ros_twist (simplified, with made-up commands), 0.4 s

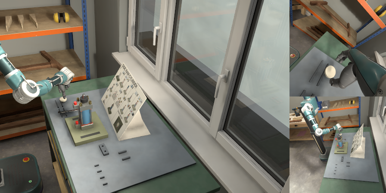R 430 -25 853, 0 0 -100, -1 100 0, 60, tips 15 10 124, 23 85 126, 6 84 125, -10 40 66, -21 39 59. Base. Camera 176 -1648 1920, 39 74 -56, 90 -43 6

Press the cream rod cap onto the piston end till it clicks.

twist: {linear: {x: -0.002, y: -0.004, z: -0.017}, angular: {x: 0.00, y: 0.00, z: 0.00}}
gripper: {position: 0.060}
thumb: {thumb_x: 0.000, thumb_y: 0.000, thumb_z: 0.000}
index: {index_x: 0.000, index_y: 0.000, index_z: 0.000}
middle: {middle_x: 0.000, middle_y: 0.000, middle_z: 0.000}
ring: {ring_x: 0.000, ring_y: 0.000, ring_z: 0.000}
little: {little_x: 0.000, little_y: 0.000, little_z: 0.000}
cmd_vel: {linear: {x: 0.000, y: 0.000}, angular: {z: 0.000}}
